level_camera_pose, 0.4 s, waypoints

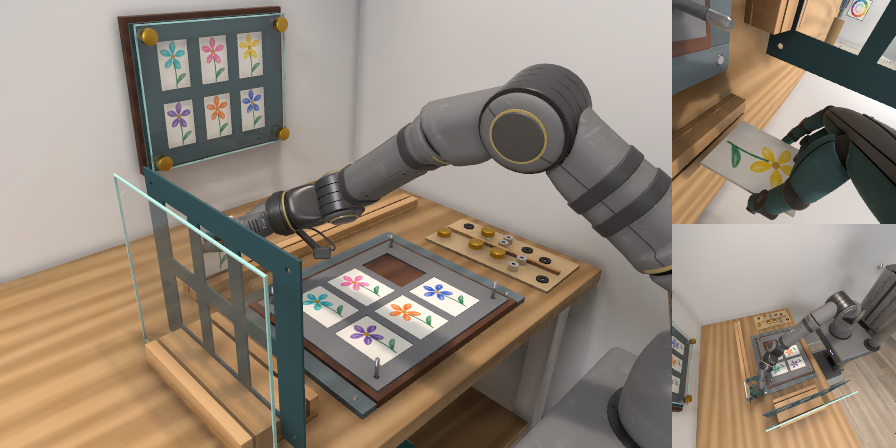R -176 420 763, -61 46 65, -73 -1 -69, 41, tips 13 2 105, 13 74 105, 5 36 61. Base. Camera 511, 1 45 89, 100 -2 0
R456605441439546565427499431041t500500500i500500500m500500500 B500500500

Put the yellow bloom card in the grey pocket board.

R474603442442566548430490429025t500511500i501489500m500500496
